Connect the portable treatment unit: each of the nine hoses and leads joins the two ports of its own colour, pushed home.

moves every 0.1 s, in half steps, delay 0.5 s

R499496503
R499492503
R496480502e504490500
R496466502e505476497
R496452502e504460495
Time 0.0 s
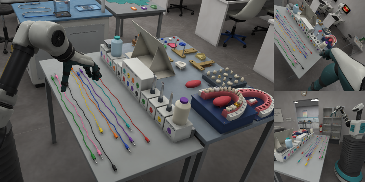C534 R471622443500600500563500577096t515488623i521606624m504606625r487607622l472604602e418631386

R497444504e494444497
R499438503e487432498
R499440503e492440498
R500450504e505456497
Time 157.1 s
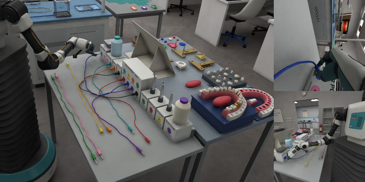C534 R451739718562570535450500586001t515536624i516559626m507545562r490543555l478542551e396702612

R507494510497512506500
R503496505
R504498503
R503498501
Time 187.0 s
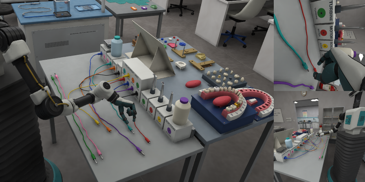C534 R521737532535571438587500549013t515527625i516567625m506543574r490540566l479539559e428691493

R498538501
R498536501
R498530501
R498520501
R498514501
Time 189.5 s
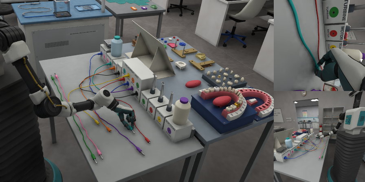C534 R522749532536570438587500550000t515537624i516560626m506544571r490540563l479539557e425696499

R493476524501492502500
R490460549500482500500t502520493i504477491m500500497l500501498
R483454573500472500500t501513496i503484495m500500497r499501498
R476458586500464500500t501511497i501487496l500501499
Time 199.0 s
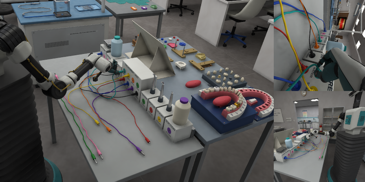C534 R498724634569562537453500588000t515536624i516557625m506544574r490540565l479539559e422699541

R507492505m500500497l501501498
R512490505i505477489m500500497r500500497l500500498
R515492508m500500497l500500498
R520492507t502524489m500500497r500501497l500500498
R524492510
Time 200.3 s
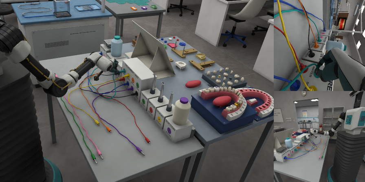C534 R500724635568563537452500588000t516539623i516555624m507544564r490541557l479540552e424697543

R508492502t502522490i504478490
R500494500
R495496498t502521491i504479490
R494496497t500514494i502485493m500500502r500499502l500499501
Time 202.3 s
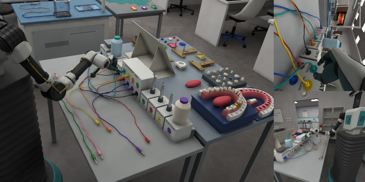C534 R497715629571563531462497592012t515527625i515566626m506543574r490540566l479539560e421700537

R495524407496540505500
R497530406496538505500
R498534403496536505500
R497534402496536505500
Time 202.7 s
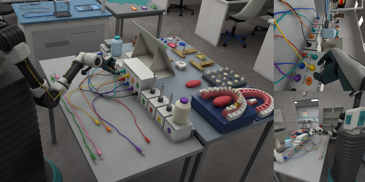C534 R494711612573567513488494599013t515527625i515566626m506543574r490540566l479539560e416703526

R496528400498538505500
R496522404501538506500
R493516408502538508500
R492512418504538507500
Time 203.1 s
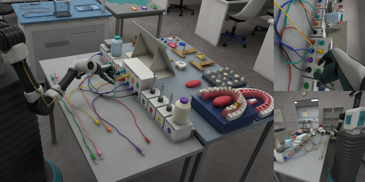C534 R493717591571570492516496599013t515527625i515566626m506543574r490540566l479539560e412704513

R494510421503540505500
R496512425502540504500
R496516429500540500500
R497522427497540499500
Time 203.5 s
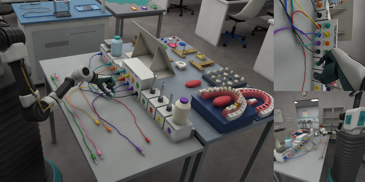C534 R493723570563573474541498591013t515527625i515566626m506543574r490540566l479539560e412701497

R499526428495538498500
R500528429492536498500
R498530437491532496500
R496530450492524498500
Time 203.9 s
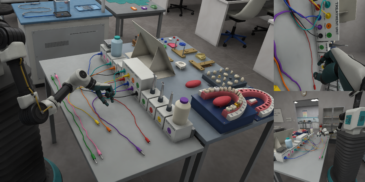C534 R491726552551576460564498576013t515527625i515566626m506543574r490540566l479539560e414695485

R497526465492516498500
R498514483
hold
hold
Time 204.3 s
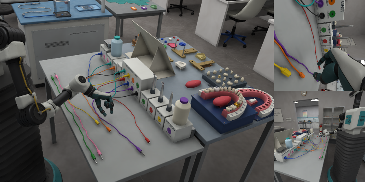C534 R491732537539574445582499557013t515527625i515566626m506543574r490540566l479539560e413693481

hold
hold
hold
R501498506
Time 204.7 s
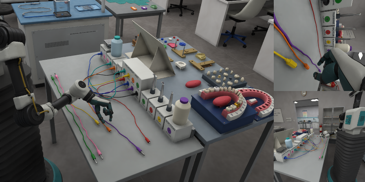C534 R490737530534571438588500548013t515527625i515566626m506543574r490540566l479539560e410693481

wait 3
R502510499
R505524497498502501500
R507536496
R505540497
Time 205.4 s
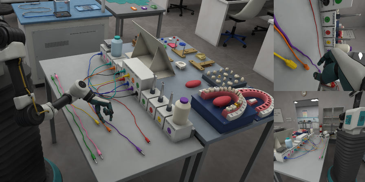C534 R491737530534571438587500548013t515527625i515566626m506543574r490540566l479539560e410694481

R504536498
R502528499
R500522500
R498514501
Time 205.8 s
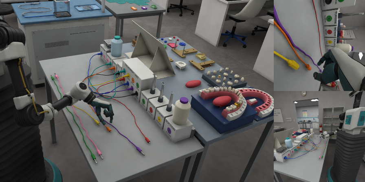C534 R492741529534570437588500548013t515527625i515566626m506543574r490540566l479539560e409695483

R499506503
hold
Ri500501500
Rt501507500i501494500
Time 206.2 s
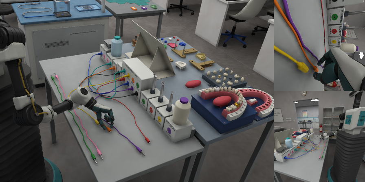C534 R492748529533570437588501548013t515527625i515566626m506543574r490540566l479539560e408697485

hold
Rt501507500i501494500
Rt501506499i501492499
Rt500506499i501492499
Rt500506499i501492499
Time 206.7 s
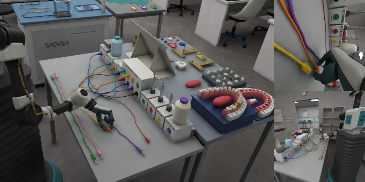C534 R492749529534570437588500548013t514527625i515566626m506543574r490540566l479539560e407697486

Rt501508497i502488496m500500499r500500499l500500499
Rt502516494i503480492m500500497r500500497l501500497
Rt503523490i505473488
Ri505475489m500500497r500500497l501501497
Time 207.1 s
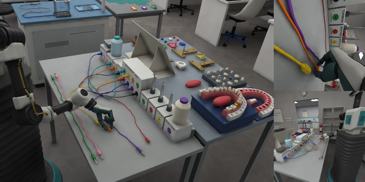C534 R492749529534570438588500548003t515535625i515562626m506543574r490540566l479539560e407697486

Ri505474489m500500497r500500497l501500497
Rm500500497r500500497l500500498
Rm500500497r500500497l500500498
hold
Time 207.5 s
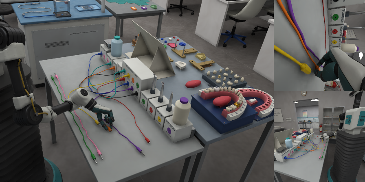C534 R493749529534570438588500548001t515536624i515560626m506544573r490540565l479539559e407697486

R496490502m500500497r500501497l500501498
R497468506
R503442521500498500500t502519493i504478491m500500497l500501498
R506424540500492500500t502512496i503485494m500500497r500501498l500501498
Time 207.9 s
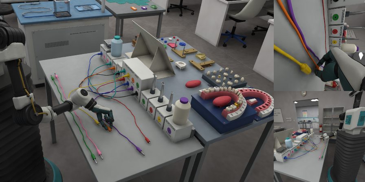C534 R493749529534570438588500548000t515537624i515560626m506544569r490540561l479539555e407697486

R505420554500482500500t501510497i502487496
R507426562500472500500m500501498r499501499l500501499
R507438562498466501500i502488496r499502499
R506450558500462500500
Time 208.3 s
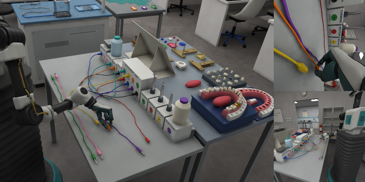C534 R492745530534571438588500548000t515537624i516559626m506544566r490541558l479540553e408697485

R506458556500462500500
R506464553500462500500t501513496i502486495
R505468552500462500500t501511497i501488496
R505472552500462500500
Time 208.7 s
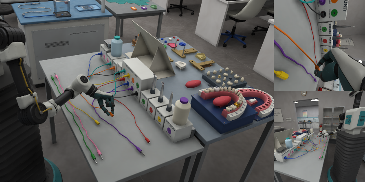C534 R494729542544571445578500563002t515536624i516559626m506545563r490542556l478542551e413695486

R507476551500462500500
R509478550503464501500t501512496
R509482550503462501500t502514495i503486495
R508484548500462500500t501513496i502487496
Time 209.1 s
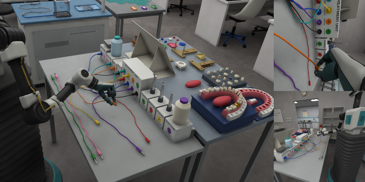C534 R496722553556570457560500580002t515536624i516559626m506545563r490543556l478542551e417693485

R509486550500462500500t502515495i503484494
R509488550500462500500t502517494i503482493
R510492552500462500500t502519493i503479492
R512494551500462500500t503522491i503477490
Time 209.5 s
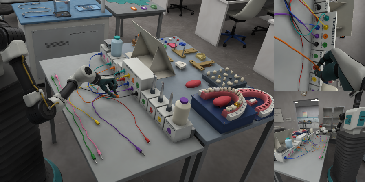C534 R498717565566571476534500594002t515536624i516559626m506545563r490543556l478542551e424688483

R513496552500462500500t503524490i503475489
R513498552500464500500
R514500556501462502500
R517504557501462502500
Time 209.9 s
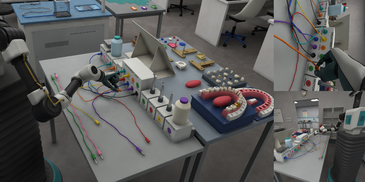C534 R500715574570571492510501599001t515536624i517559626m506545563r490543556l478542551e429685483

R522508561500462500500
R524516569500464500500
R527520570502470499500
R528522564502480499500t505523491i501475488
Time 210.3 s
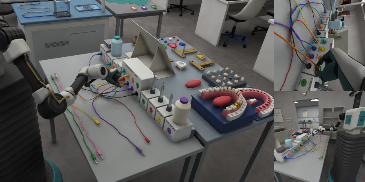C534 R504715587569571513480501598000t515537624i519559626m506545563r490543556l478542551e434685491

R525522550500490500500
R520520532
R511514517t506523491i502475489
Rt506517494i501482493
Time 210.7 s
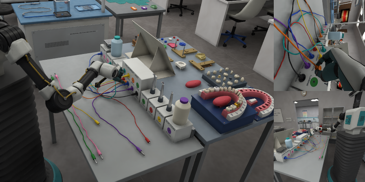C534 R509719601564571530457500590000t514537624i519559626m506545563r490543556l478542551e438689506

R498496501t505510497i500489496
Rt503511496
Rt500511496
hold
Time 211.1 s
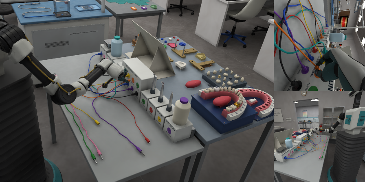C534 R514724609562571533453500588000t514536624i518559626m506545563r490543556l478542551e438690518

hold
R496496497
hold
hold
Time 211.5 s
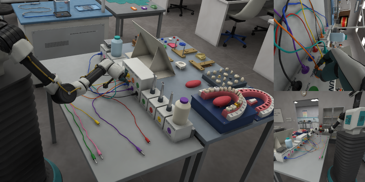C534 R514724609562571533453500588002t519536624i516559626m506545563r490543556l478542551e438690519

R497496499
Rt499511497
R497496499
R498496501500498500500
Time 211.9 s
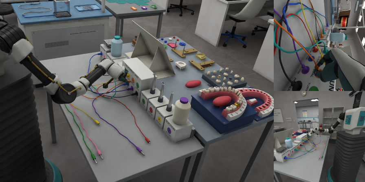C534 R514724609562571533453500588002t518535624i516559626m506545563r490543556l478542551e438690519

R504494503501494497500
R509494504503492496500
R509494504503494496500
R506496503t499512496i502488496
hold
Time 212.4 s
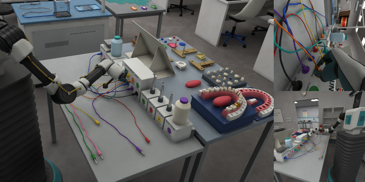C534 R514724609562571533453500588002t517535624i516559626m506545563r490543556l478542551e438690519

R499496503
R499494503
R501496502
R503496501
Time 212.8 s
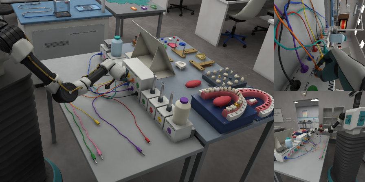C534 R515724610562569537450500586002t517535625i516559626m506545563r490543556l478542551e440689520

R504496503500498500500t498514495i502485495
R506496503t499516495i503483494
R506496503500498500500t499518493i503481492
R509496504t499520492i504478491
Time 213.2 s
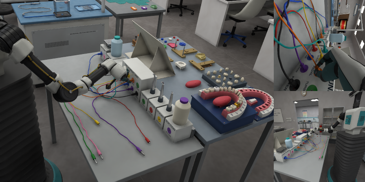C534 R516723610562569537449500586002t517535624i516559626m506545563r490543556l478542551e440689521

R510496506499498498500t499523491i504476490
Rt500524490i505475489
hold
Rt499523491
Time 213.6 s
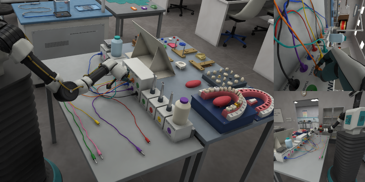C534 R517723610562569537449500586001t517536624i516559626m506545563r490543556l478542551e441688521

hold
hold
R510496506502498499500t502533483i507467482
R513496507502496499500t502536481i508464479
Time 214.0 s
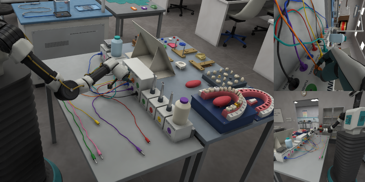C534 R518723610561570538447500585001t517536624i518559626m506545563r490543556l478542551e441688523

R515496508501494497500t502536481i508463479
R518498508
R521496509499496498500i508463478
R522498511499496498500t502535481
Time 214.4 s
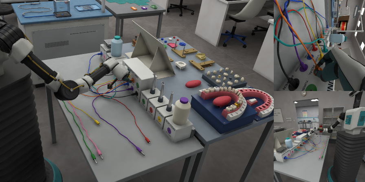C534 R517723610561570538447500585001t517536624i516559626m506545563r490543556l478542551e441688523

hold
R515496506501500497500
hold
hold
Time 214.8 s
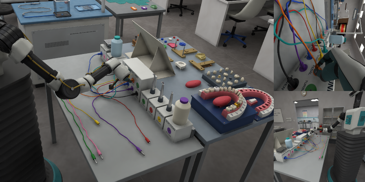C534 R518723611560570540444500583000t518537624i516559626m506545563r490543556l478542551e443686524

hold
R507496505501504497500t500531484i507465481
R499496503501508497500t500529486i506468484
R494498501501510497500t500527488i506470486
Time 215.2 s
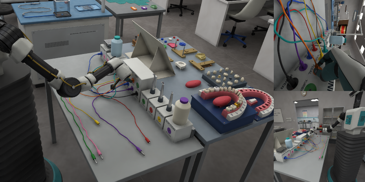C534 R519724611558570541442500582000t520538623i516559626m506545563r490543556l478542551e444685526

R488498500502510499500t500520492i504477491
Rt501507498i502492498
Rt501500500i500501500
R493496499t502498500i500503500
Rt501497499i499505499
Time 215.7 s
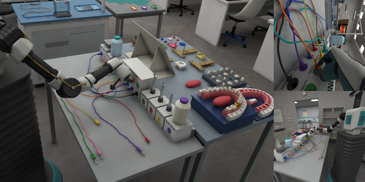C534 R519724611560570540445500583000t519538624i516559626m506545563r490543556l478542551e442687524

Rt499493499i499506499m500499505r500498504l500498504
Rt497493500i499504500m500499504r500499504l500499503
Rt497496500i500501500m500499507r500498507l501498506
R496494497t498498500i500501500l501500503
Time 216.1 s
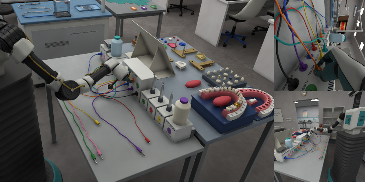C534 R518724611561569538448500585002t518535624i516560626m506545563r490543556l478542551e441688523

R485478490500504500500i500499500m500501504r500500504l500500503
R473460480502510499500t499499501i499500500m500501503r500500502l500500502
R458448461502520499500i500499500m500500502r500500502
R446450443503530501500m500500502
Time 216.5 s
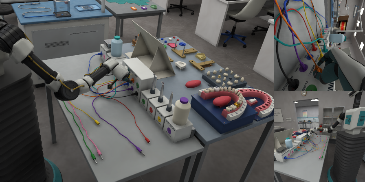C534 R518724611561569538448500585012t517528624i515567626m506544567r490541559l478541554e441688523

R438464429503534505500m500500502r500500502l501500501
R436480421501536506500
R437496418500538504500l500499501
R439508417498538505500l500499501
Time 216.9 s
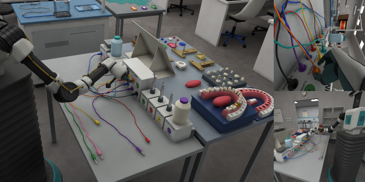C534 R515720609562569536450499587014t515527624i515567626m507544571r490541564l478540558e440688518

R443518417497536504500
R447524415496536502500
R451530418497536499500
R452532419496536497500
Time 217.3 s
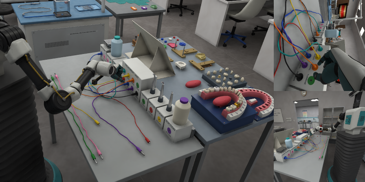C534 R504713594567571522471497596014t515527625i515566626m507544574r490540566l479540559e436687496

R452530424498538496500
R451528427499540498500
R452526433500540500500
R452524437501538502500
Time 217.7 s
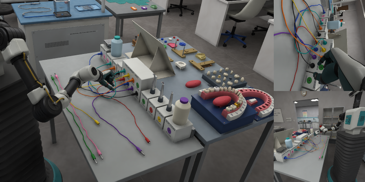C534 R492717576569572503497498600014t515527625i515566626m507544574r490540566l478539560e429681478

R454524441501538502500
R454524441501538502500
R453524439499538503500
R454524436498538501500
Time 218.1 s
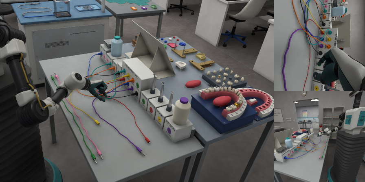C534 R481724556568571482527499596014t515527625i515566626m507544574r490540566l478539560e413682468

R458524439496536500500
R464524442496530500500
R472520454495522498500
R481518465496516497500
